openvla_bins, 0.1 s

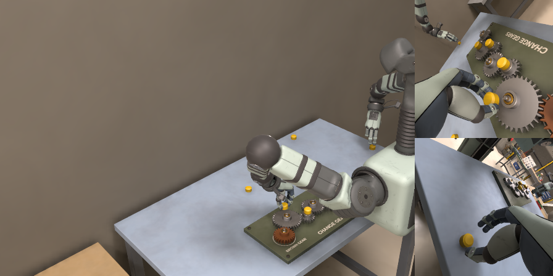R 687 5 2149, 7 85 52, -41 49 -77, 40, tips 13 13 105, 20 66 106, 5 65 105, -9 33 56. L 262 226 1771, 7 85 53, -74 39 -54, 17, tips 13 -22 104, 20 -52 105, 5 -52 105, -8 -36 47. Base. Camera 1209, -6 -85 -52

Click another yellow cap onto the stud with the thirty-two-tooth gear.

128 128 128 128 128 128 126 128 128 128 128 128 128 128 128 128 128 128 128 130 131 125 128 129 129 8 128 128 128 128 128 128 128 128 128 128 128 128 128 128 128
